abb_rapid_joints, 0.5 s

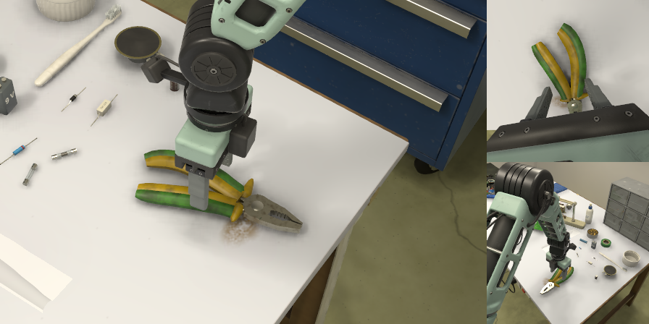R joints -25 45 2 109 -3 26 16, 652 89 40, 0 0 -100, 20 -98 0, 63. Torso joints 606. Camera 324 585 827, 31 -54 -78, -82 -57 6
MoveAbsJ [-24.6,44.7,1.7,109.1,-2.6,26.3,16.3], vmax, fine, tool0;
g_MoveTo 63.1;
Set_torso [605.8];

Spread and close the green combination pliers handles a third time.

MoveAbsJ [-21.0,50.3,5.5,95.1,-7.4,34.7,4.6], vmax, fine, tool0;
g_MoveTo 0.3;
